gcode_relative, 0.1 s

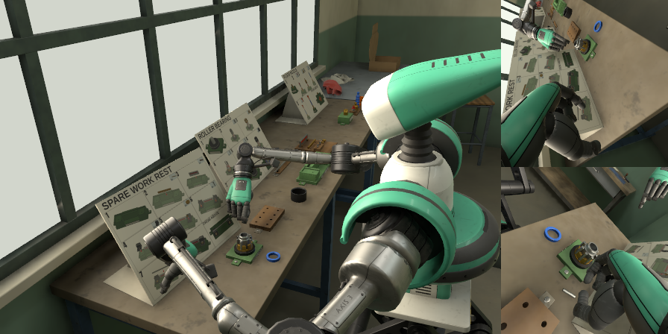R 520 -132 55, -2 4 -100, -28 96 4, 4, tips 18 32 105, 19 60 106, 6 44 74, -10 40 66, -21 39 59. L 496 283 147, 42 7 -91, -2 100 6, 39, tips 15 -10 125, 15 -83 126, 6 -44 74, -10 -40 66, -22 -39 59. Base. Camera -14 896 782, 40 -81 -42, -90 -43 -3

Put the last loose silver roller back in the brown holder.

T1 G91 G1 X0.3 Y0.7 Z-3.9 A0.0 B0.0 C0.0 S7.8
T2 G91 G1 X0.0 Y0.0 Z0.0 A0.0 B0.0 C0.0 S38.6
